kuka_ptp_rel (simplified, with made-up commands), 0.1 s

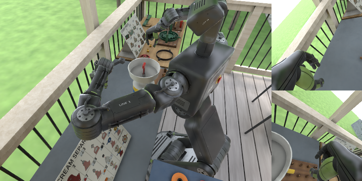R joints 100 50 -76 133 74 -93 76, 398 -140 395, -1 1 -100, 100 9 -1, 18, tips 15 24 124, 15 69 126, 6 44 74, -10 41 66, -21 39 60. L joints 107 75 -104 130 67 -64 51, 423 256 311, -1 0 -100, -98 18 1, 33, tips 15 -22 124, 23 -70 125, 6 -71 125, -10 -40 66, -21 -39 60. Torso joints 446. Base. Camera -175 637 964, 47 -51 -72, -74 -67 -1

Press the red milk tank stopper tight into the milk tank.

R: PTP_REL {A1 -0.44, A2 1.93, A3 -0.06, A4 -0.90, A5 -0.69, A6 0.12, A7 -1.23}
R: GRIP(17.3)
L: GRIP(33.7)
